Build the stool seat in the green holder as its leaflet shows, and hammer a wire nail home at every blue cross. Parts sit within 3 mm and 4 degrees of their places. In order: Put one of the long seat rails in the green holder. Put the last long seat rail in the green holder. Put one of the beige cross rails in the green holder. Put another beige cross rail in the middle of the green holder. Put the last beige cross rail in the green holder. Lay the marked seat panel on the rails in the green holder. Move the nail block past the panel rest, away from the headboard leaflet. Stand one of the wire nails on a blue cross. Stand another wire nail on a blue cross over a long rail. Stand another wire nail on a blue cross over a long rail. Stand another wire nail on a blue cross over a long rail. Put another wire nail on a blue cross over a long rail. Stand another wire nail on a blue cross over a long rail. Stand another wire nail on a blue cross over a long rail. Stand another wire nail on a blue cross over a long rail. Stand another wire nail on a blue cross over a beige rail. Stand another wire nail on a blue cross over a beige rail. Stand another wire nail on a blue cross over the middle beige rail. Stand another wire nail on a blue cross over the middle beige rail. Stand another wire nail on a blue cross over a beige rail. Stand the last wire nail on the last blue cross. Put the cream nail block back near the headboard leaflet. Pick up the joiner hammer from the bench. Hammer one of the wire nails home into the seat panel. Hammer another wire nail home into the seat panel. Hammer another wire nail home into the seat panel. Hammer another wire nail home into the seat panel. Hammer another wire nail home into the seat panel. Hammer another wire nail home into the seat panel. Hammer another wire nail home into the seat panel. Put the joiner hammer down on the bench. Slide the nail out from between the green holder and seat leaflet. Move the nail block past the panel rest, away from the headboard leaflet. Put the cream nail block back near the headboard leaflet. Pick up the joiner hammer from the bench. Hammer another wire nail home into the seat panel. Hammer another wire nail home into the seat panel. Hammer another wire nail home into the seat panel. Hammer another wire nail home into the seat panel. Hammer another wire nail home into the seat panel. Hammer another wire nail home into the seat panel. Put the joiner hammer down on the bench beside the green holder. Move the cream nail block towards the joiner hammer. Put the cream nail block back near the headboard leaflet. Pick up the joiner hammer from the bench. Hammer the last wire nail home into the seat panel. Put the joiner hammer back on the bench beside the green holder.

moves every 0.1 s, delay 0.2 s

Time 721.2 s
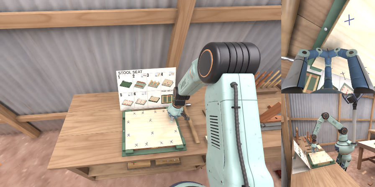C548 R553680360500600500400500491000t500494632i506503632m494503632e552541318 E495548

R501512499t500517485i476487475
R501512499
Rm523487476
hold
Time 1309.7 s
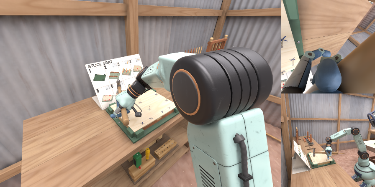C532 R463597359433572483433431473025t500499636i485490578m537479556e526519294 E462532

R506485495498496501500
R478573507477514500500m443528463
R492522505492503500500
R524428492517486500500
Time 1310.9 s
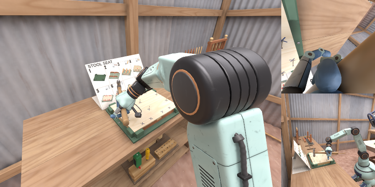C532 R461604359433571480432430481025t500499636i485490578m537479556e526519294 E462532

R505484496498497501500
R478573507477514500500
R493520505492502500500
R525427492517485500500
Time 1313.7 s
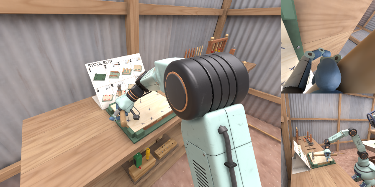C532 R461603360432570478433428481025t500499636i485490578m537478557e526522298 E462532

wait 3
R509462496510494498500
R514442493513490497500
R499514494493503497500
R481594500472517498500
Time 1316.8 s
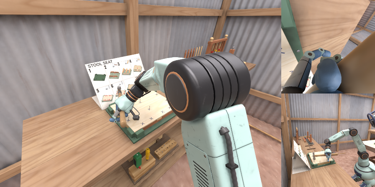C532 R460608358432569475431429490025t500499636i485490577m537478560e524524301 E462532

R486569500475513500500
R488550503483508500500
R514436501517488500500i529523443
R512448495507489501500
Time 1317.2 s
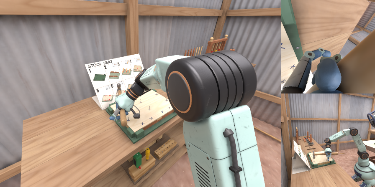C532 R460607358433570475430429489025t500499636i486490577m537478558e524523300 E462532

R490552499480510500500
R485564503479511500500
R509456501511491500500
R516435494511487500500
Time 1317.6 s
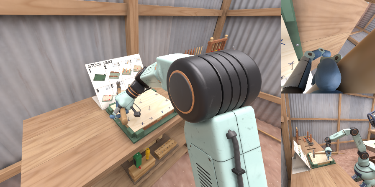C532 R461605358433570475430429487025t500499636i486490578m537478557e524523300 E462532

R496525499487506501500
R484573502476513500500
R503484503504496500500
R518429495516486500500
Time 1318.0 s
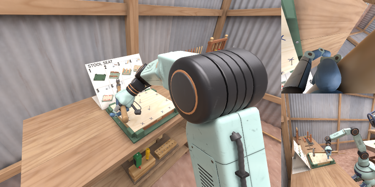C532 R462602358434571476431430484025t500499636i486490578m537479556e525522298 E462532

R499504499492501501500
R483578501474514500500
R497508503496501500500
R520423495519486499500
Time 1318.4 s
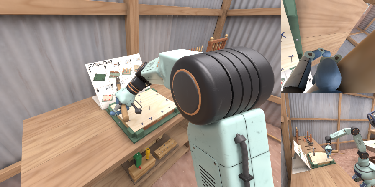C532 R462599358434572477431430480025t500499636i485490578m537479556e525521297 E462532

R504482498498497501500
R484577501473514501500
R492531504488504501500
R519424498519486500500
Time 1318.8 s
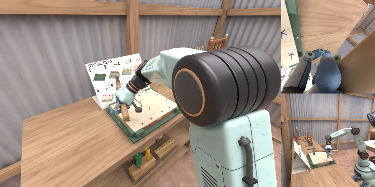C532 R463596358435573479431432476025t500499636i485490578m537479556e526519295 E462532

R508464497503493501500
R486569500475513500500
R489549504483508500500i529523442
R515435501518488500500
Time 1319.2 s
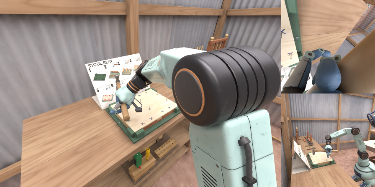C532 R463594358435573479432431474025t500499636i485490578m537479556e526519294 E462532

R512447495508490501500
R490551499480510500500
R483575504475513500500
R501489505502497501500
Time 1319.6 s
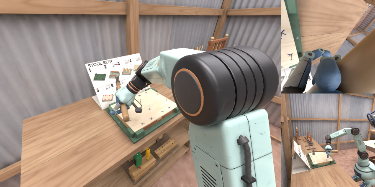C532 R464593358435573480432432473025t500499636i485490578m537479557e527519293 E462532

R511453497506490501500i529523443
R505474502500495502500
R499503502495500501500
R497509502496502500500
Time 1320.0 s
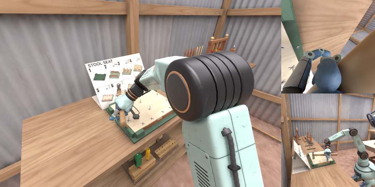C532 R462602359434572478431430481025t500499636i485490578m537479556e526521296 E462532

R499504500498501500500
R500500499
R500499500501500500500
hold
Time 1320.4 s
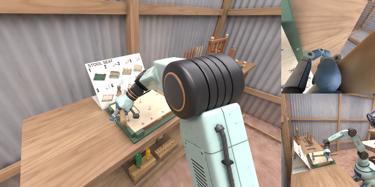C532 R461602359433569473432428485025t500499636i485490578m537479556e525523299 E462532

hold
R501498500503500500500
hold
hold
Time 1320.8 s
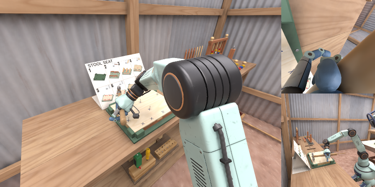C532 R461602359433569472432428486025t500499636i485490578m537479556e525523300 E462532

hold
R510464499517494500500
R515446498526491500500
R499516498503504499500
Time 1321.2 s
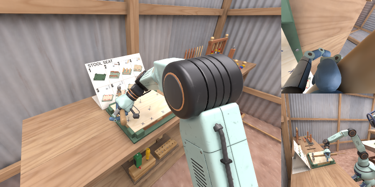C532 R462601358433569473432428484025t500499636i486490578m537479556e525523299 E462532

R479595501476517499500
R491536503491505499500
R519425499523487500500
R509465496506494501500
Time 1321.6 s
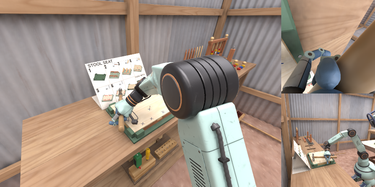C532 R460610359432570479431429487025t500499636i485490578m537478559e525524299 E462532

R484573500476513499500
R487552504483508499500
R514436500518488501500
R513447494511490501500
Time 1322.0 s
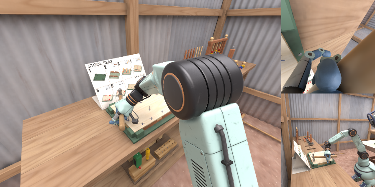C532 R460611359432570479431429487025t500499636i485490578m537478559e525523298 E462532

R489554499482510499500
R484567504479511499500
R508461502511492501500
R517434494515487501500
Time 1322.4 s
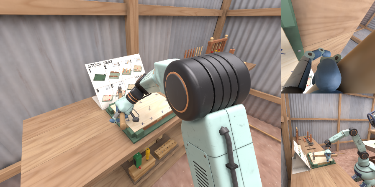C532 R460610359432570478431429487025t500499636i485490577m537478558e526522297 E462532

R495525498489505500500
R482575503477513499500
R502487502503497500500
R520426494519486500500
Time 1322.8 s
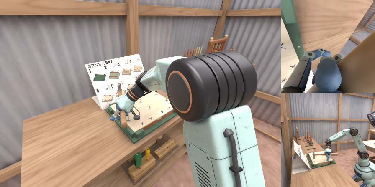C532 R461608358432570478431429486025t500499636i486490578m537479557e526521296 E462532

R500504498495501500500i529524442
R482580502475514499500
R497510503497501500500
R520422496522486500500
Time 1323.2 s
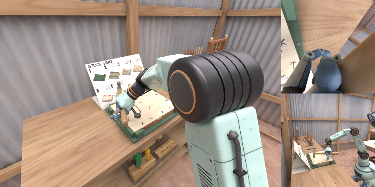C532 R461605359433571478431429484025t500499636i486490578m537479556e526520295 E462532

R504483498500497501500
R482579501474514499500
R491534503489505500500
R518424499522486501500
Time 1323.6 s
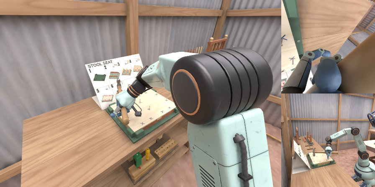C532 R462603359433571480432430481025t500499636i485490578m537479556e527519293 E462532

R509463496506493501500
R485568500477513499500
R487551504483508499500
R514436501518488501500
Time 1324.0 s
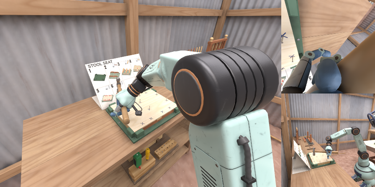C532 R462600359433572482432430477025t500499636i485490578m537479556e527518292 E462532

R513446495510489501500i530524442
R489552499481510500500
R484565504479511500500
R509458502511492500500
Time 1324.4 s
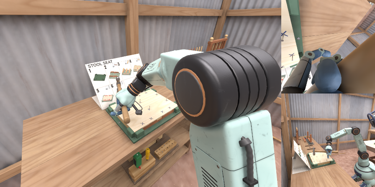C532 R463598359433572482433431474025t500499636i485489578m537478556e527518292 E462532

R517434493514487500500
R496524498489505500500i530524442
R481582504474514500500
R494517505494502501500
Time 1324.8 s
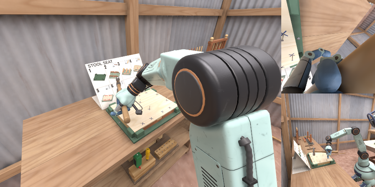C532 R463595359433572483433431472025t500499636i485490578m537478556e527518292 E462532

R511458498508492501500
R505471502501494502500
R499500502495500501500i530523442
R497510501495502500500
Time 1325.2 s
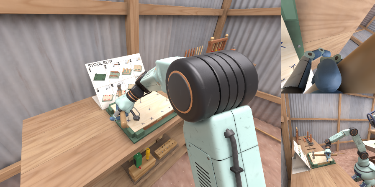C532 R462601360432571482433430477025t500499636i485490578m537478556e526521295 E462532

R499505500498501500500
R500501499
R500499500501500500500
hold
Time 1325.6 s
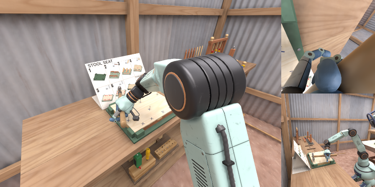C532 R461605359432569477433428484025t500499636i485490578m537478556e525522299 E462532

hold
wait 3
R498492500503502499500
R495486500504504499500
R494484499504504500500
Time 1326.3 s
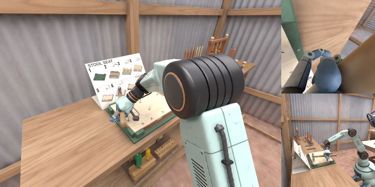C532 R461604359431569477433428484025t500499636i485490578m537478556e525523299 E462532

R496486499504503500500
R498491500503502500500
Rm443527463
hold
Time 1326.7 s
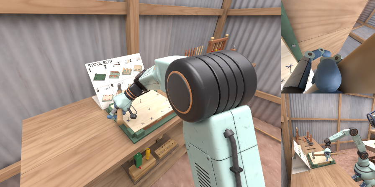C532 R459599359430569482432428486025t500499636i485490578m537478556e526520294 E462532

hold
hold
R499499505503503499500
R497500509503507499500
R495500514504510499500
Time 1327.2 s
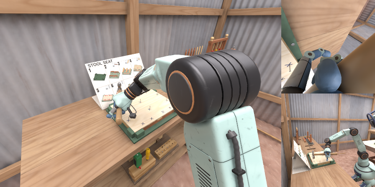C532 R459598359430569482432428487025t500499636i485490578m537479556e526520294 E462532

R494501517504513499500
R493501520504515500500
R493502521505515500500
R493502520505515499500
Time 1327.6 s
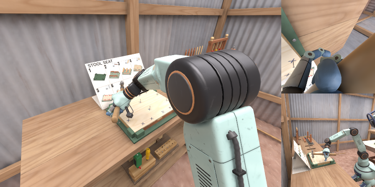C532 R456599366429570493430428495025t500499636i485490578m537479556e526520294 E462532

R494502517504514499500
R495502513504510499500
R497502509504507499500
R499501504
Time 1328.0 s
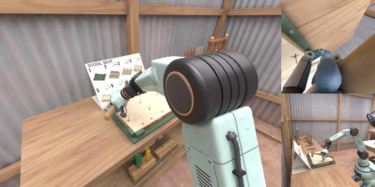C532 R453600375429569511431428508025t500499636i485490578m537479556e525520294 E462532

hold
hold
R501499500501500498500
hold
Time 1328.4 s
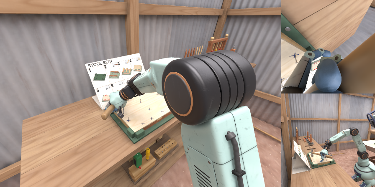C532 R452601377429569516432427511025t500499636i485490578m537479556e524520294 E462532

R500499500502500498500
hold
hold
hold
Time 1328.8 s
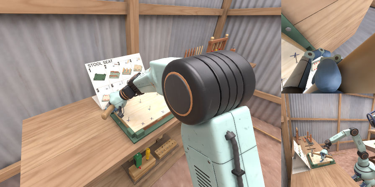C532 R452601377430569516432428512025t500499636i485490578m537479556e524520294 E462532

R508451499515497496500
R513422497524496495500
R504498496504500498500
R489592500479505502500
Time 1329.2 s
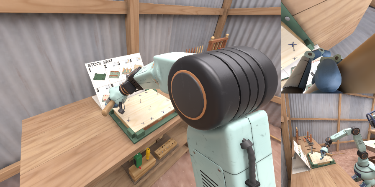C532 R454588377430568523430428500025t500499636i485490578m537479556e526518289 E462532

R494534504493502500500
R511422499521496496500
R507463495509498498500
R491577500481504501500
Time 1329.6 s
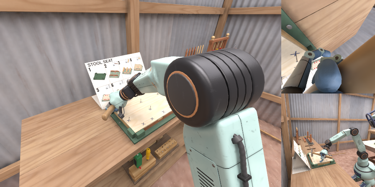C532 R454595376431569521430428504025t500499636i485490578m537479556e526519290 E462532

R492547506490502501500
R509429500519496497500
R507456493510498499500
R492572498482504502500m443528464
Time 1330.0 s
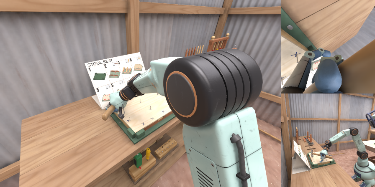C532 R453603376431570518430429509026t500499636i484490579m537479556e526519290 E462532

R491555506487503501500
R508436501517496497500
R508448494512497499500
R494564498484504501500
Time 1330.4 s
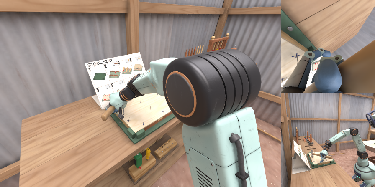C532 R454598376431570520430429506026t500499636i484490579m537479556e525519291 E462532

R490564506485503501500
R506445502515496498500
R509441494514496498500
R496550497487503501500i531524442
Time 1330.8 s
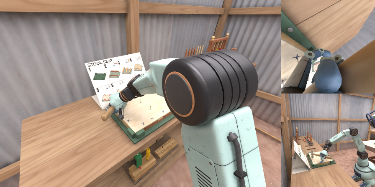C532 R453600376431570519430429508026t500499636i484490579m537479556e525520291 E462532

R490571504483504501500
R504459502512497498500
R509436494516496498500
R497539496490503500500
